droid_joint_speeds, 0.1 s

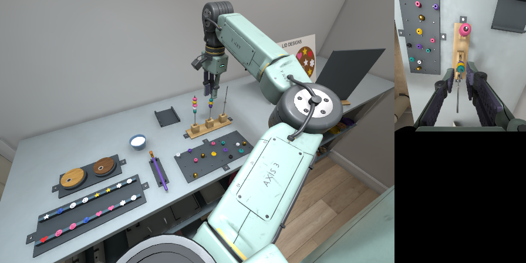R joints 75 108 -79 73 -75 105 -94, 694 -346 186, 0 0 -100, 100 9 0, 22. Torso joints 619. Base. Head -28 45. Camera 228 -38 525, 63 -33 -71, -46 -89 0

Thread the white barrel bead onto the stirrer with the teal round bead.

[0.24, 0.09, 0.19, 0.11, 0.08, 0.16, -0.48, 0.81, -0.002, 0.000, 0.000, 0.00, 0.00, 0.00]
